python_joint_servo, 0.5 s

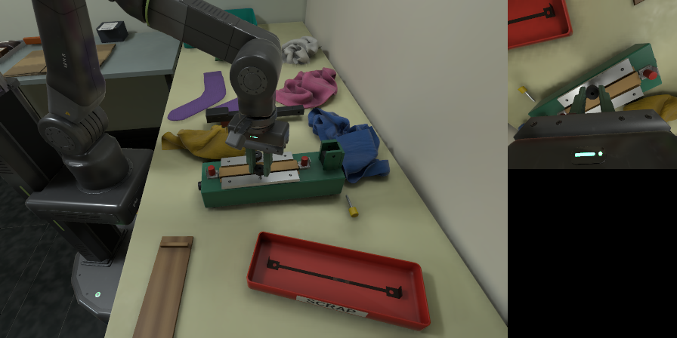R joints 5 32 81 0 67 -80, 552 -109 109, 0 0 -100, -97 26 0, 23. Torso joints 329. Base. Camera 597 -527 529, -10 70 -71, 99 10 -4
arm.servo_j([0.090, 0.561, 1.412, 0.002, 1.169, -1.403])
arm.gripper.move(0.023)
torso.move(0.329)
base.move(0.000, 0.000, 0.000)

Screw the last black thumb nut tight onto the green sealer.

arm.servo_j([0.090, 0.566, 1.417, 0.002, 1.158, -1.401])
arm.gripper.move(0.000)
